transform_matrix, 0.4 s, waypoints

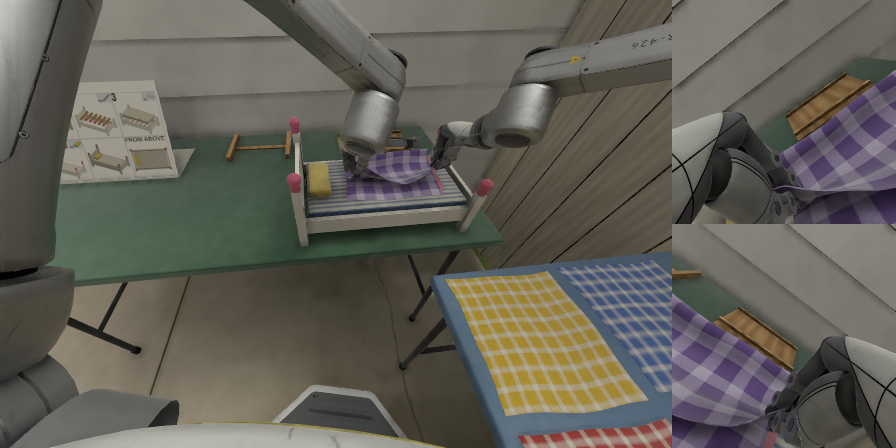R 687 -201 164, 18 6 -98, 96 21 19, 0, tips 18 46 133, 26 55 136, 7 46 133, -12 51 132. L 644 7 166, 20 2 -98, -96 -21 -20, 0, tips 17 -42 133, 26 -51 135, 5 -49 134, -11 -51 131. Base. Head 6 48. Camera 134 7 520, 66 7 -75, 11 -99 0
right matrix: -0.218 0.959 0.183 0.687 0.976 0.211 0.056 -0.201 0.015 0.190 -0.982 0.164; gripper: 0.000; thumb: 0.018 0.046 0.133; index: 0.026 0.055 0.136; middle: 0.007 0.046 0.133; ring: -0.012 0.051 0.132
left matrix: 0.210 -0.958 0.196 0.644 -0.978 -0.209 0.023 0.007 0.019 -0.196 -0.980 0.166; gripper: 0.000; thumb: 0.017 -0.042 0.133; index: 0.026 -0.051 0.135; middle: 0.005 -0.049 0.134; ring: -0.011 -0.051 0.131
base: 0.000 0.000 0.000
head: 0.105 0.837

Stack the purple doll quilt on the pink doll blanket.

right matrix: -0.218 0.959 0.183 0.684 0.976 0.211 0.056 -0.202 0.015 0.190 -0.982 0.161; thumb: 0.022 0.077 0.117; index: 0.019 0.032 0.125; middle: 0.006 0.041 0.129
left matrix: 0.210 -0.960 0.186 0.642 -0.978 -0.209 0.024 0.007 0.016 -0.187 -0.982 0.163; thumb: 0.020 -0.071 0.119; index: 0.019 -0.033 0.126; middle: 0.005 -0.041 0.130
